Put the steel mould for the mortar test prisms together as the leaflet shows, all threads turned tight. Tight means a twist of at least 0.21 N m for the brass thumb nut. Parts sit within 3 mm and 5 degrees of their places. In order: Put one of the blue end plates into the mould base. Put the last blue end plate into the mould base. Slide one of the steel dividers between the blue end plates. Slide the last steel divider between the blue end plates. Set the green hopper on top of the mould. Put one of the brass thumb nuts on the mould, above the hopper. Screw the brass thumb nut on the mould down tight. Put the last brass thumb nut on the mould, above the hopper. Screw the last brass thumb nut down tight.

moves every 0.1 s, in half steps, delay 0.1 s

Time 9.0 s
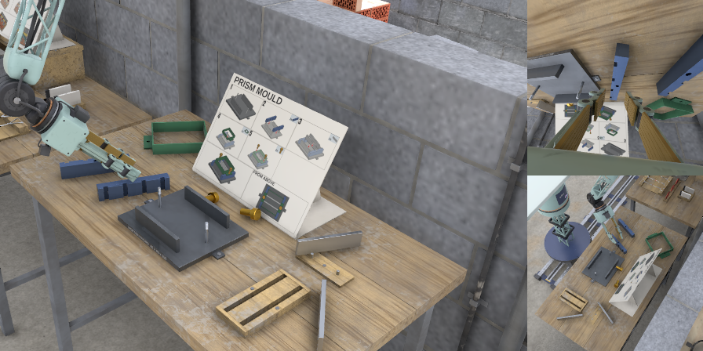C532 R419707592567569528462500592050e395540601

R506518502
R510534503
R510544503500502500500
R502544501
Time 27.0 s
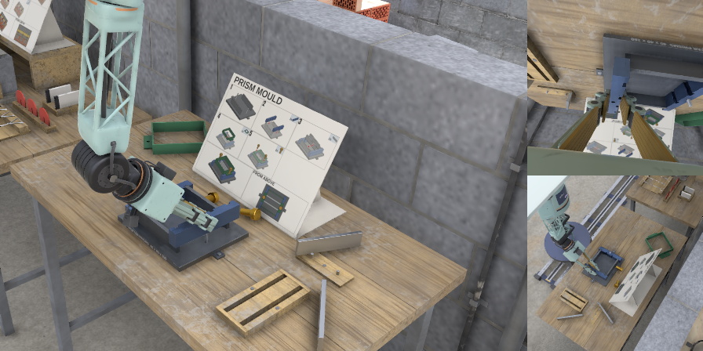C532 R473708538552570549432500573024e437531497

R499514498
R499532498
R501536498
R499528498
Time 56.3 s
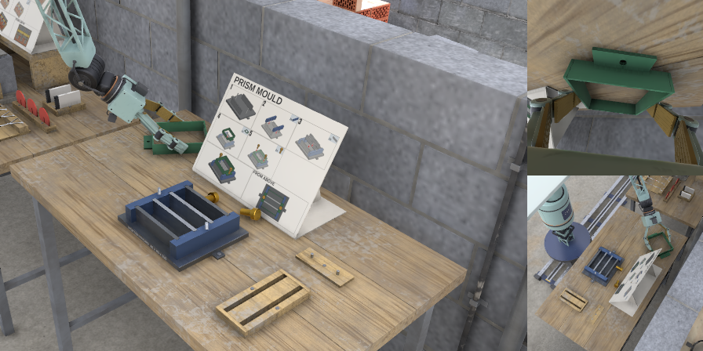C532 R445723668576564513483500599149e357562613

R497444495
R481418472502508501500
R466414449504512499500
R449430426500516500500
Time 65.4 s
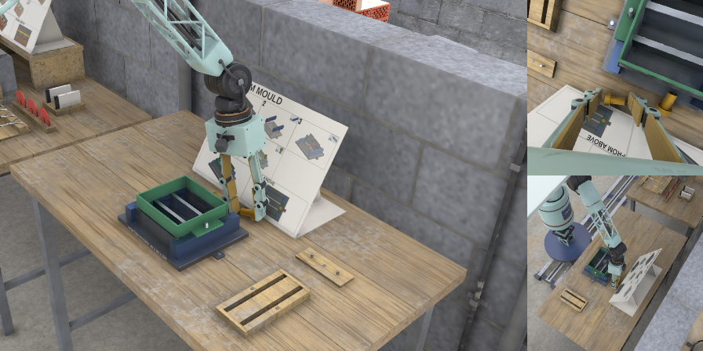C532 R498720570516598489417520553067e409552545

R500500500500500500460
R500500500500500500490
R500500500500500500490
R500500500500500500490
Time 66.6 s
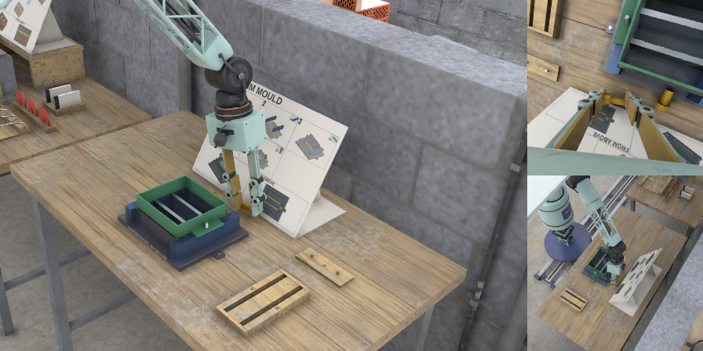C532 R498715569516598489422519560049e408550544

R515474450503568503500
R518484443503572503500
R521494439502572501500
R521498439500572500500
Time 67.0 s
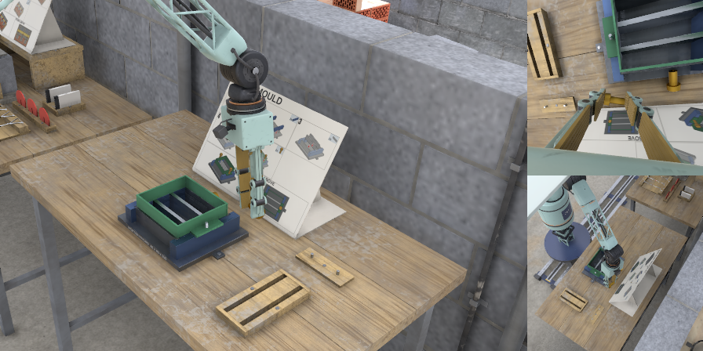C532 R502710558508599486462516591049e410550539

R519500439499572502500
R518502441499572502500
R518506441498570501500
R518508441496570501500
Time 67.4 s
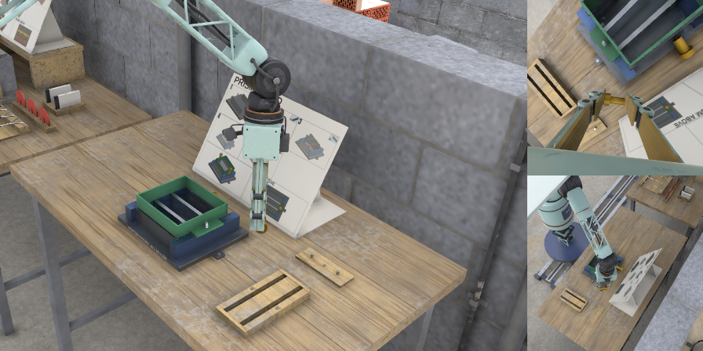C532 R506710545498599485513515598049e416555532

R516516446495566503500
R514524456495558503500
R509530473496540501500
R503534488496520499500
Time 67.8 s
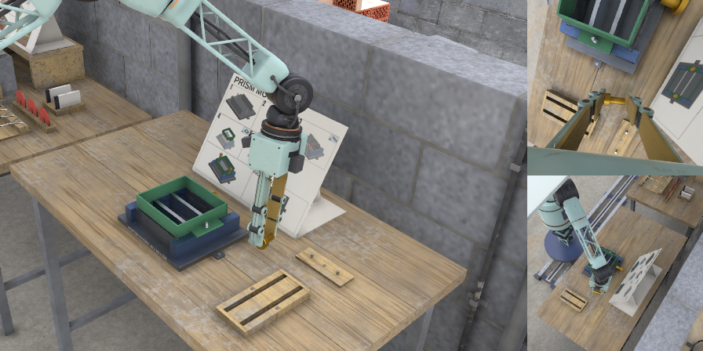C532 R509714535489598485555519581049e423563525

R501532496498506499500
R500526500498502499516
hold
R499502502
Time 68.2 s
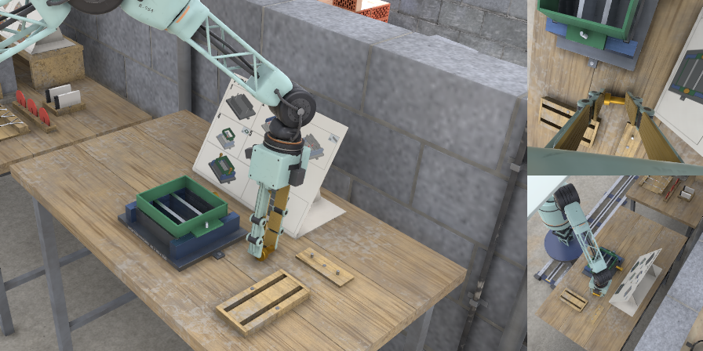C532 R509720534487598484560520578056e427568525

hold
hold
hold
hold
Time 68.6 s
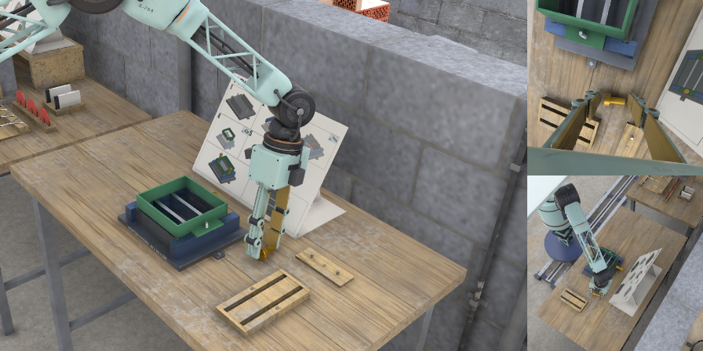C532 R509720534488598484560520578065e427568526

hold
R501474498
R501448498500500500491
R496424493504498499500
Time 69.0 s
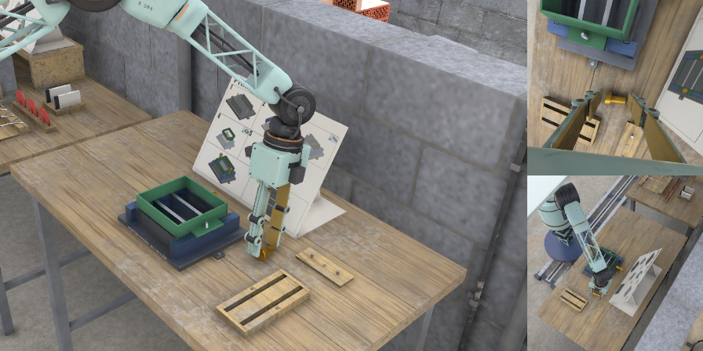C532 R510717534488598484560520578065e426567525

R493428486509494498500
R494450484522482502500
R496480493536470506500
R498500493543464503500
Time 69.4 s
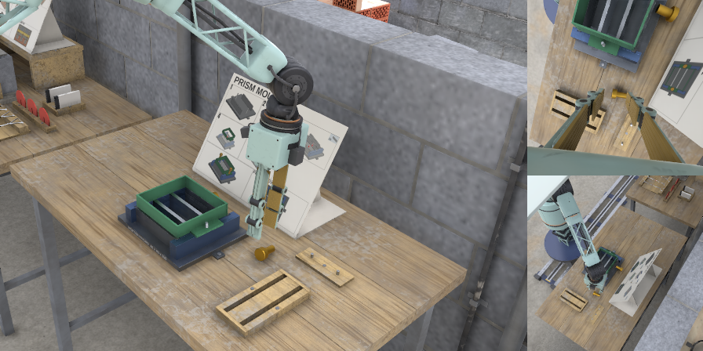C532 R508704532489599494552511585056e420556520

R497500495546462500500
R497498495545462494500
R500500494542464489500
R498500493542468484500
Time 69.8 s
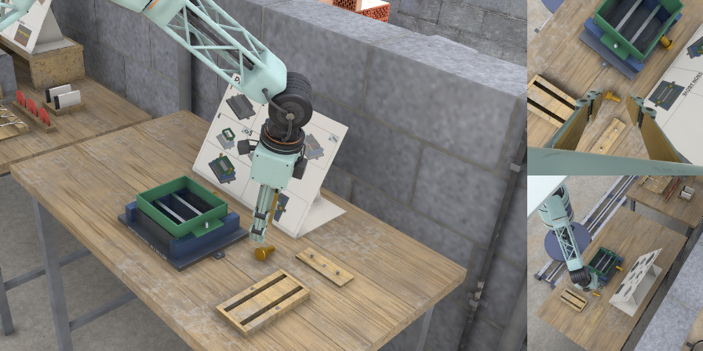C532 R508704531489597520526483595056e420554507

R498500493540468482500
R498502493537470477500
R498502493534472474500
R498502493531474471500
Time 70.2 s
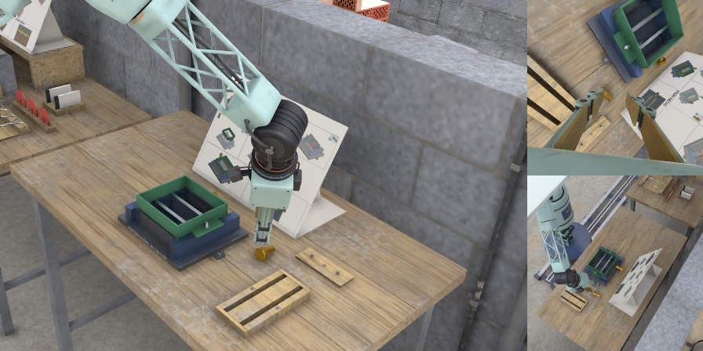C532 R507704530496590543500457590056e420552494

R500504494529476469500
R498504493526478466500
R498504493521480462500
R499504496517482461500
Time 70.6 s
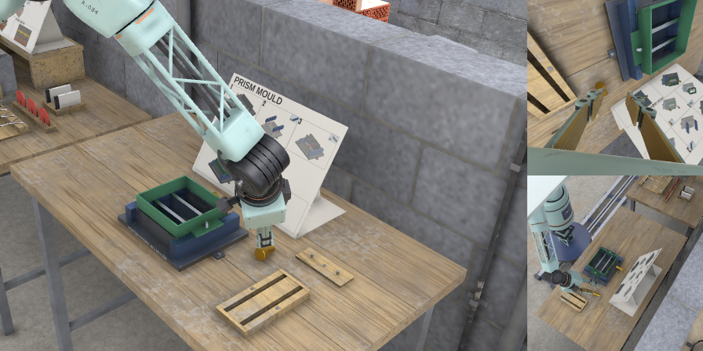C532 R507704528507580559472444578056e419552485

R500504494510482461500
R500506494507484460500
R499506498503486459500
R499506496499486458500
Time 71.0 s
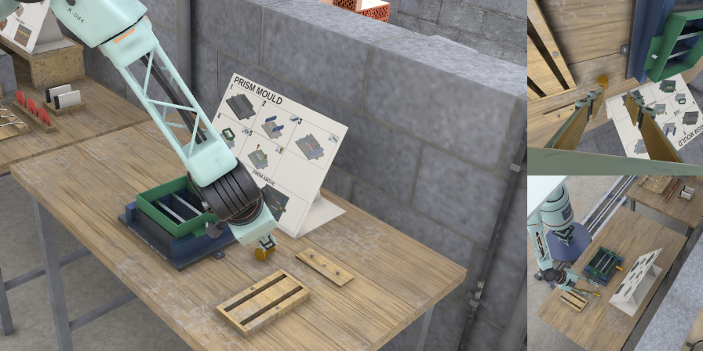C532 R507705528521571567448451569056e418551479

R499506496494486459500
R499506498491488458500
R500508500486488459500
R500508500481488462500
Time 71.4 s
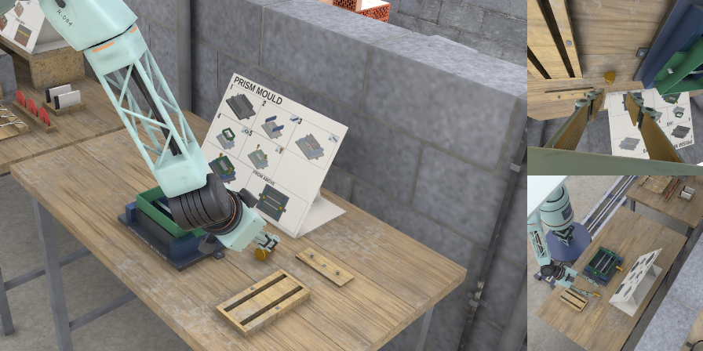C532 R507707527536566566429473565056e417549478

R501510498480488466500
R499512498484490475500
R501518498490494485500
R502514501494498492500
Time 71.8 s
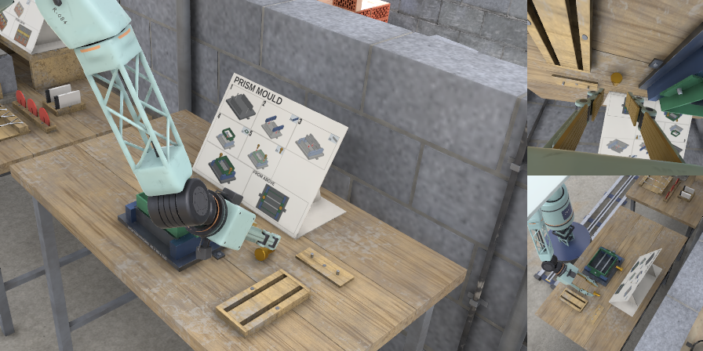C532 R507709526545564562421497561056e416548479

hold
hold
hold
R501524504
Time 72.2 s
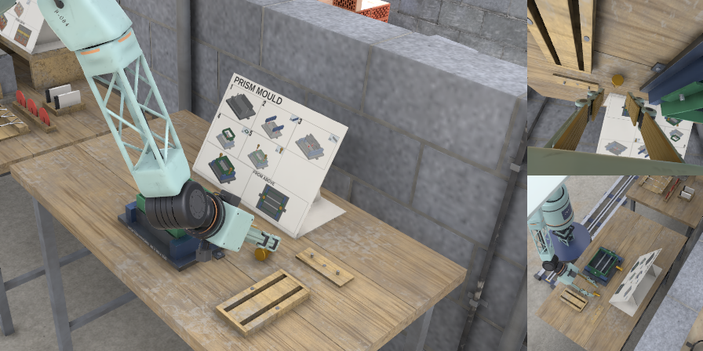C532 R507710526547564561421500561056e417549480

R501548504500502500500
R503558505
R499544502
R500524500500500500500
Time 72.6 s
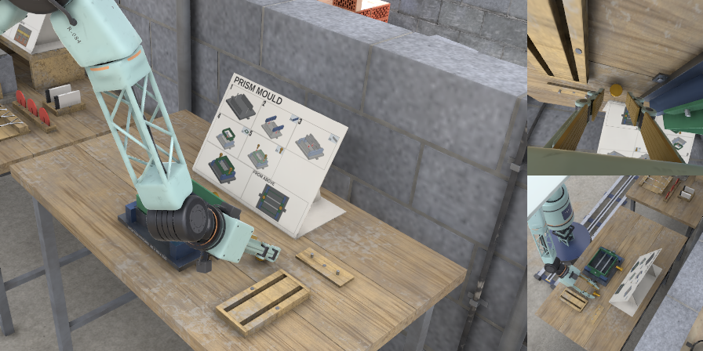C532 R507719527547564561421500561056e421555480

hold
hold
R500498500500500500460
R500500500500500500460
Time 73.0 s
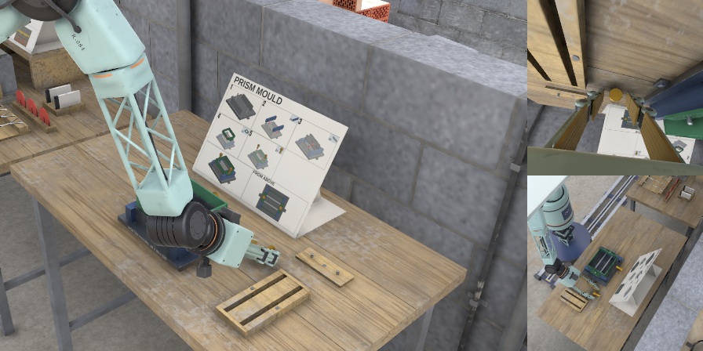C532 R507721527547564561421500561056e423557480

R500500500500500500460
hold
R500500500500500500460
R500500500500500500466
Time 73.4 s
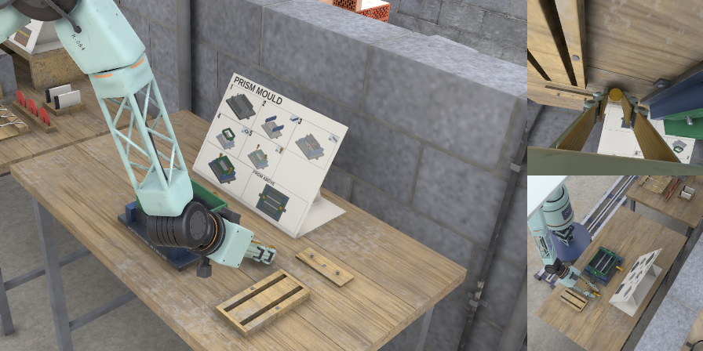C532 R507721527547564561421500561031e423557480

hold
hold
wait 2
R498480499499496502500
R498458501499492502500
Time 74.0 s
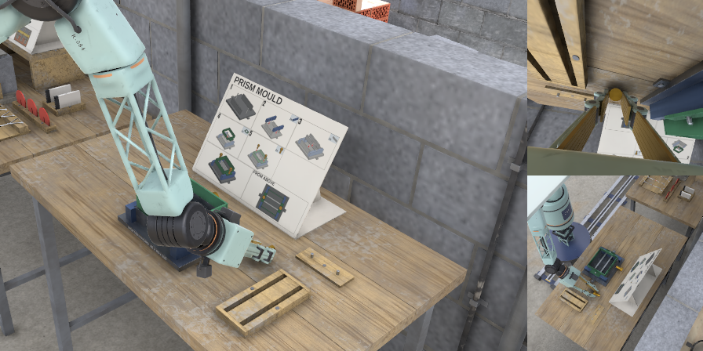C532 R507721527547564561421500561030e423557480

R498444501497480505500
R497444503494472509500
R493448502489466511500
R489448503483466510500
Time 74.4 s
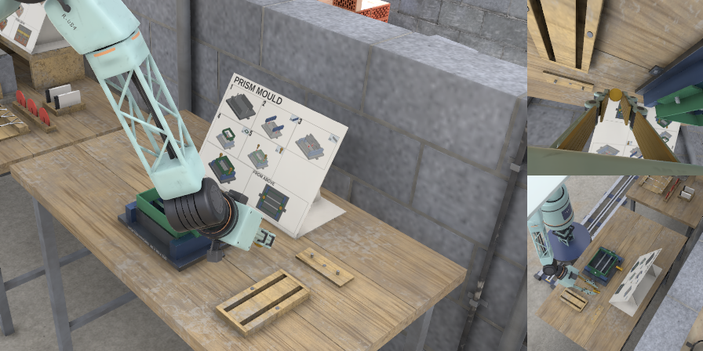C532 R506710528534568564413498548030e418551480

R484450506477468508500
R479452509471468509500
R474454512466468510500
R469460514461470508500
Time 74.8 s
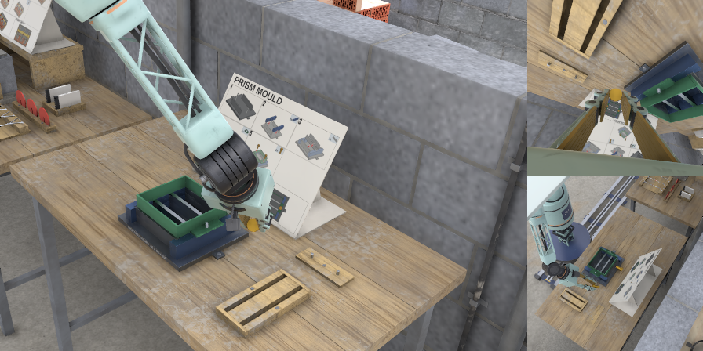C532 R502700529515581557404499527030e413544484

R464466517457470507500
R459472520453472506500
R459476520449472505500
R455482521448472502500
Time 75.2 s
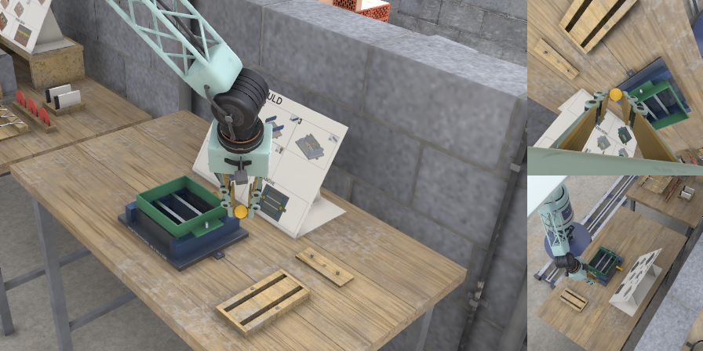C532 R494693532501595532400499506030e406536498

R453484522446474500500
R453488522445474498500
R453488522444472493500
R454492523444470491500
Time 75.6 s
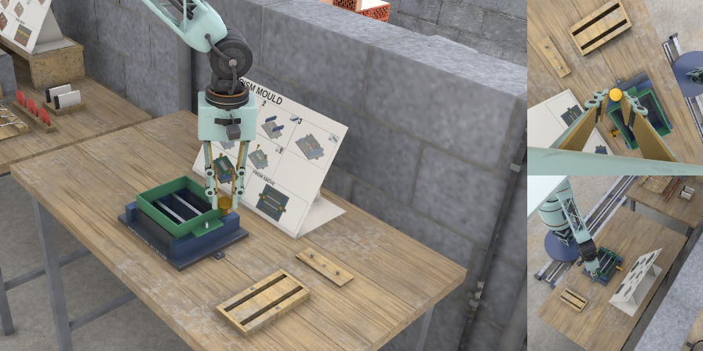C532 R485690536500600495401500487030e398530516

R454496523447470488500
R461504523452472487500
R468514518460474487500
R482528512475484493500
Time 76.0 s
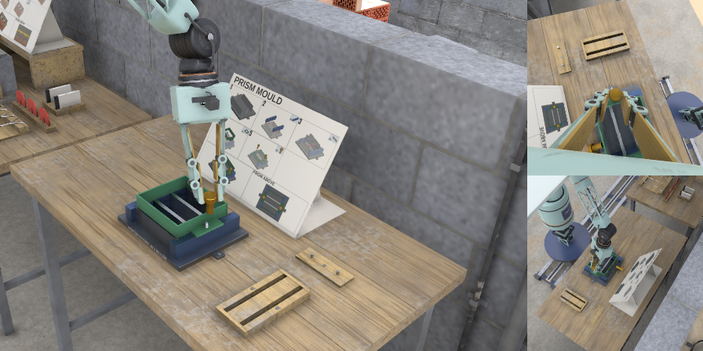C532 R476690540514592463406501467030e389528536

R491534504488492499500
R498522499
hold
hold
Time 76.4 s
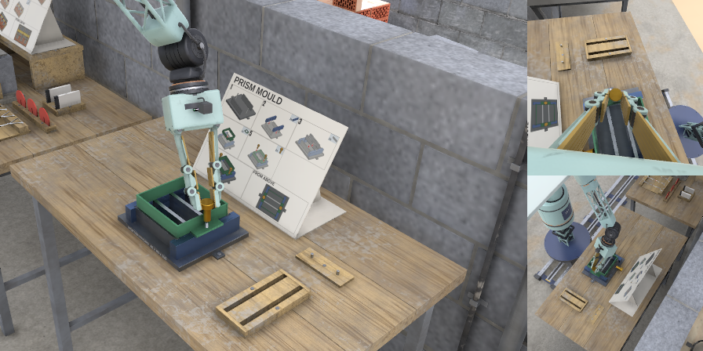C532 R475695541518588456408500462030e390532544

hold
R498504501
R498508501
R500510500
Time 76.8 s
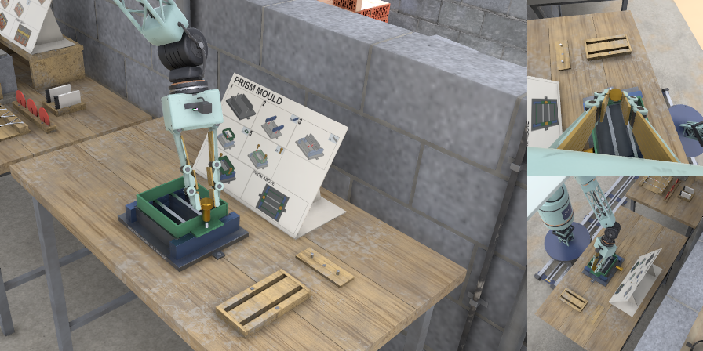C532 R474696541518588456408500462030e390532543

R500510500
R500510500
R500510500
R500510500
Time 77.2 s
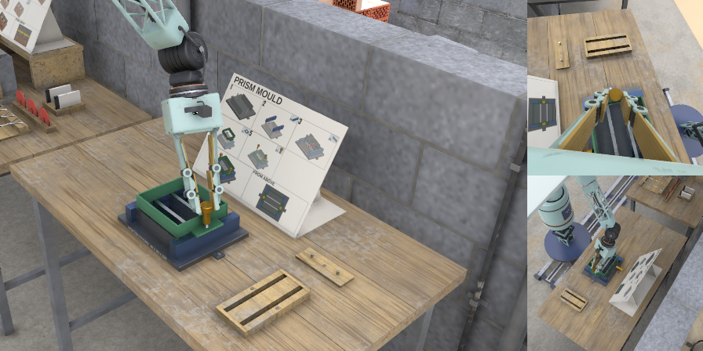C532 R474698541518588456408500462030e391533544

R500510500
R500506500
hold
hold
R500502500501500498526
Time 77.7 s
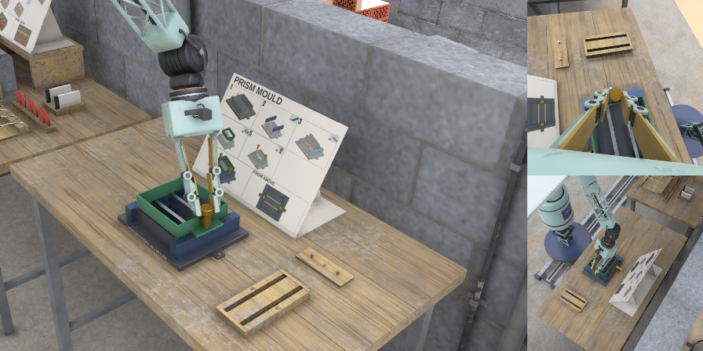C532 R474699541518588456408500462030e392534544

hold
hold
hold
hold
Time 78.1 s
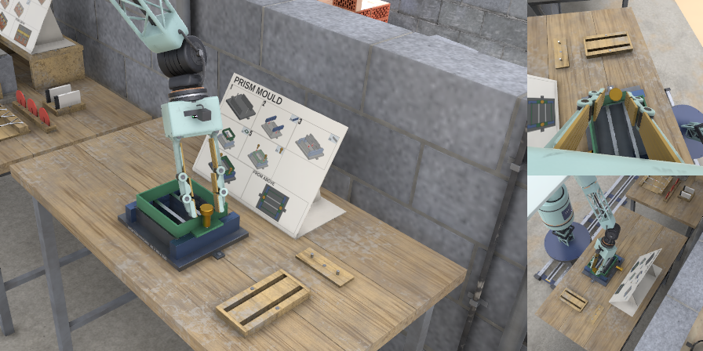C532 R474700541519588456408500462057e392534545

hold
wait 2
R500492500505500505500
R500484500511498511500
R499482498521496516500
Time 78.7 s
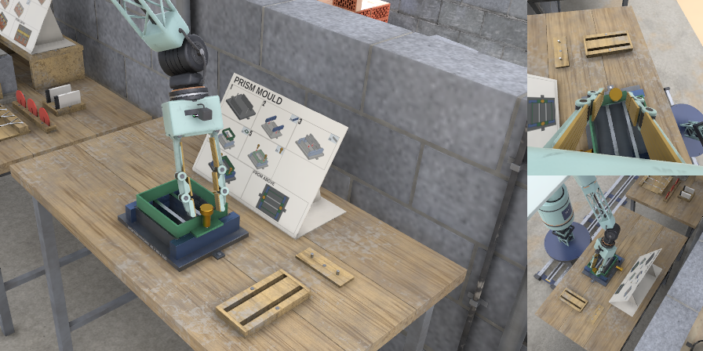C532 R474699542517589458408499461057e392533544

R499486496528494520500
R504490493534492520500
R506494491538492519500
R505498489540492515500
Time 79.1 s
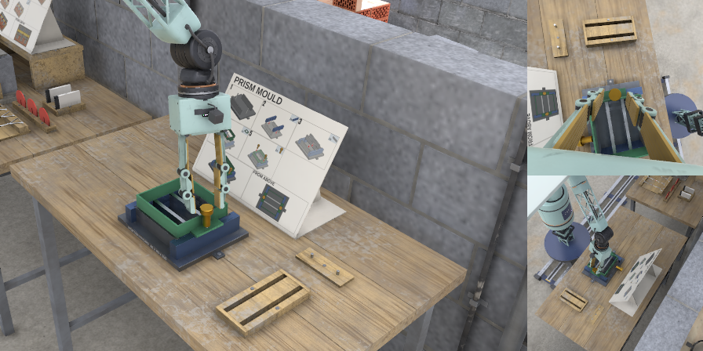C532 R474696541506597476410495456056e392529533

R507502489537492510500
R505508491528494505500
R503512495518496503500
R501510498
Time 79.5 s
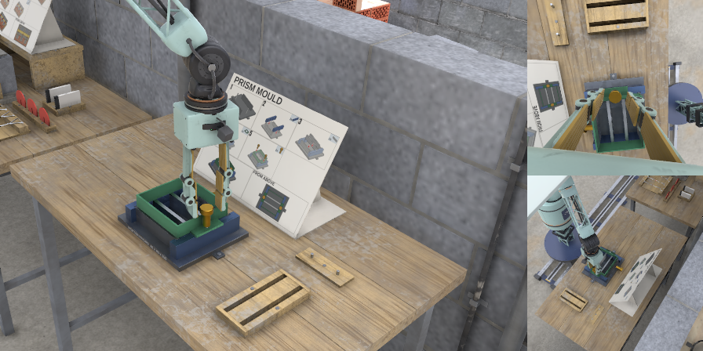C532 R476697539500600498413499451056e394528521

hold
hold
hold
R500500500500500500460
R500500500500500500460
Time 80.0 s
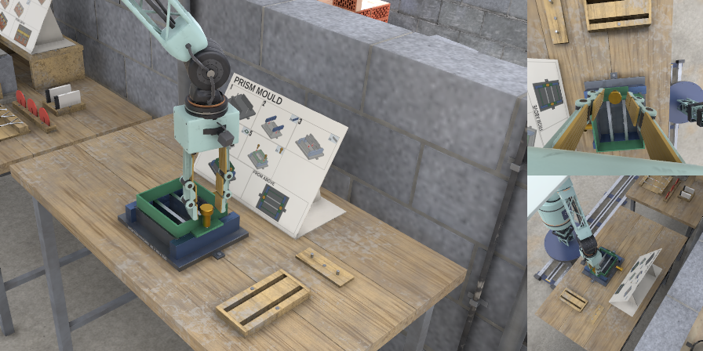C532 R476698539500600500413500451057e395529519

R500500500500500500460
R500500500500500500460
R500500500500500500464
hold
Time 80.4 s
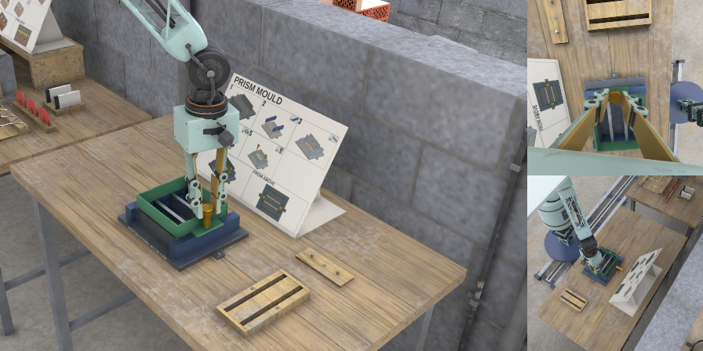C532 R476698539500600500413500451031e395529519

R500500500500504500500
R500500500500534500500
R500500500500566500500
R500500500500580500500
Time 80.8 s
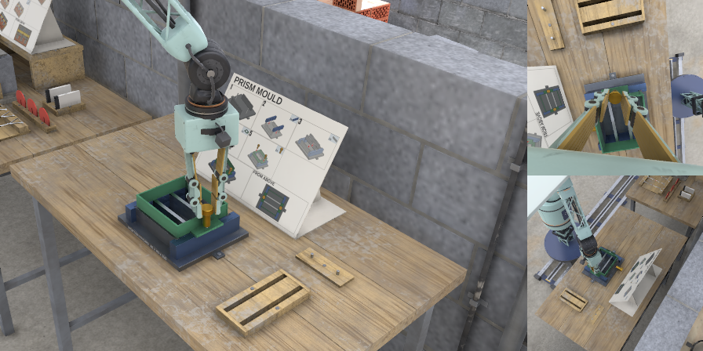C532 R476698539500600500406500466030e395529519

R500500500500582500500
R500500500500582500500
R500500500500582500500
R500500500502582501500
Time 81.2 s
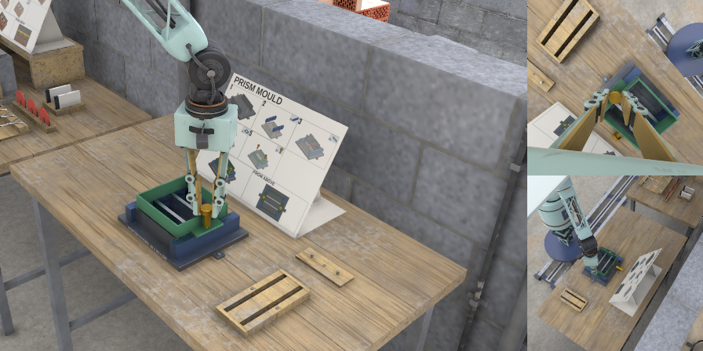C532 R476698539500600500403500525030e395529519

R500500500502582501500
R500500500500582500500
R500500500500584500500
R500500500500584500500
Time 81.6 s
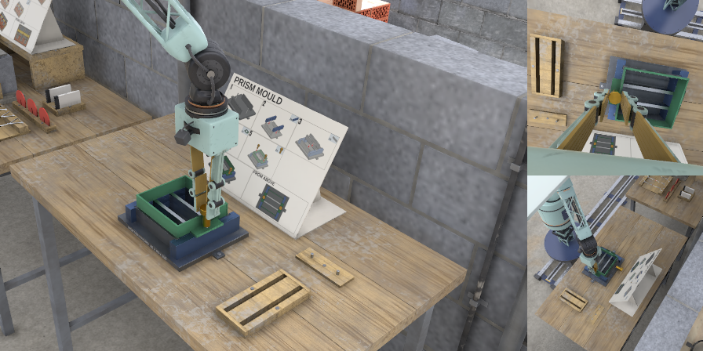C532 R476698539500600500435500576030e395529519

R500500500500582500500
R500500500500582500500
R500500500502582501500
R500500500502582501500
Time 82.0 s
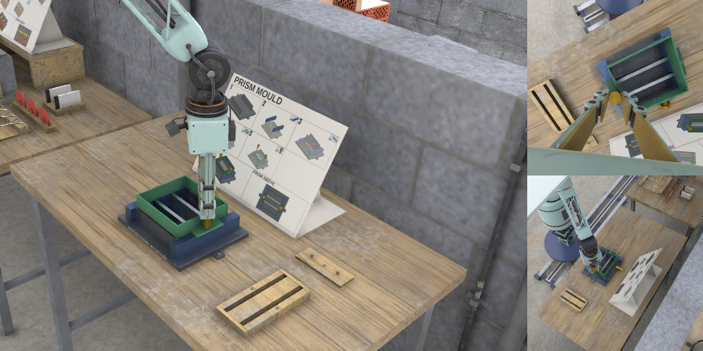C532 R476698539500600500491500600030e395529519

R500500500500584500500
R500500500500584500500
R500500500500582500500
R500500500500582500500
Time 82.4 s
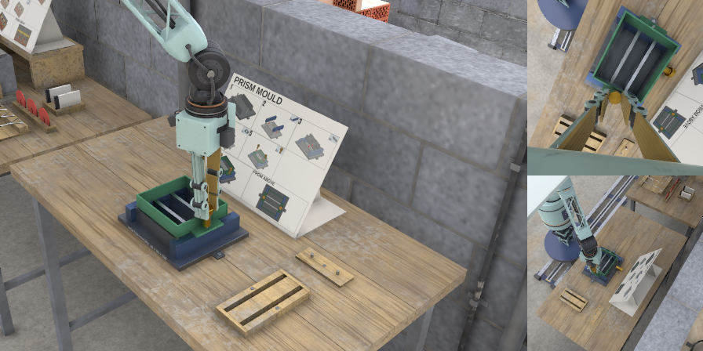C532 R476698539500600500550500586030e395529519

R500500500500582500500
R500500500502582501500
R500500500502582501500
R500500500500584500500
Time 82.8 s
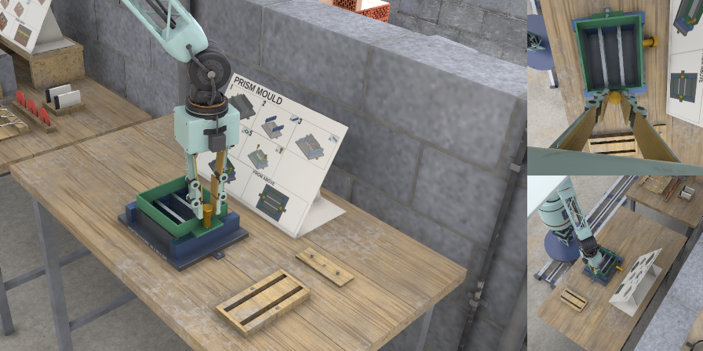C532 R476698539500600500591500542030e396529519

R500498500498582499500
R500498500500582500500
R500498500502582501500
R500498500500584500500
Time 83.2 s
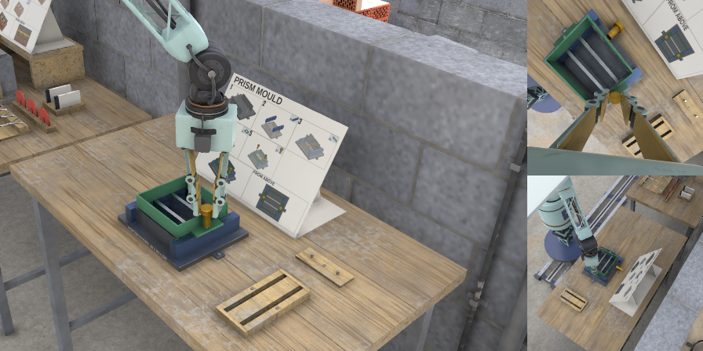C532 R476698539500600500598500483030e396529519

R500498500500584500500
R500498500500582500500
R500498500500582500500
R500498500500580500500
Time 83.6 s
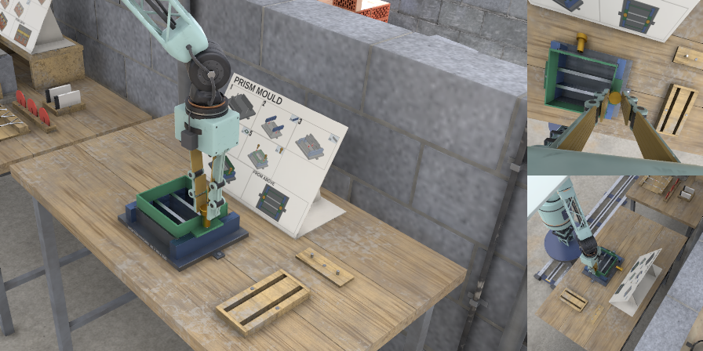C532 R476698539500600500570500429030e396529519

R500498500500556500500
hold
R500498500500504500500
hold
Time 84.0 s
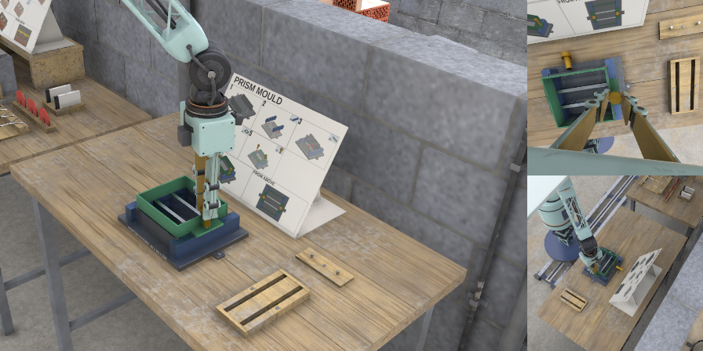C532 R476698539500600500544500410030e396529519

R500498500500500500512
hold
hold
hold
R500502500500498500500
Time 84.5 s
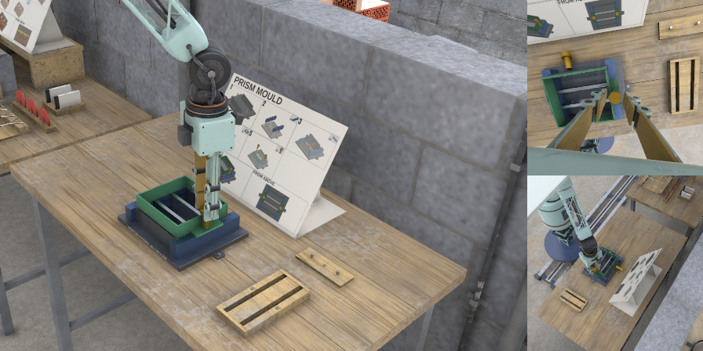C532 R476698539500600500544500410043e396529519

R500502500500472500500
R500500500500440500500
R500500500500422500500
R500500500500418500500
